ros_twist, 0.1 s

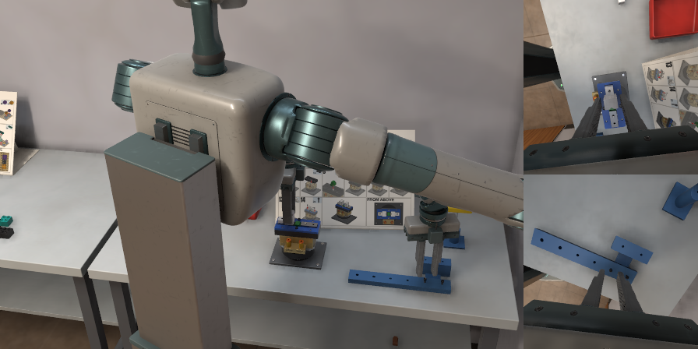R 446 -350 910, 0 0 -100, 62 -78 1, 28. L 372 35 991, 0 0 -100, 92 39 0, 42. Base. Camera -837 -801 2019, 68 52 -52, 59 -81 -4

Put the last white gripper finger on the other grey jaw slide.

right_twist: {linear: {x: 0.000, y: 0.000, z: 0.000}, angular: {x: 0.00, y: 0.00, z: 0.00}}
right_gripper: {position: 0.028}
left_twist: {linear: {x: 0.002, y: 0.001, z: 0.081}, angular: {x: 0.00, y: 0.00, z: 0.00}}
left_gripper: {position: 0.042}
cmd_vel: {linear: {x: 0.000, y: 0.000}, angular: {z: 0.00}}
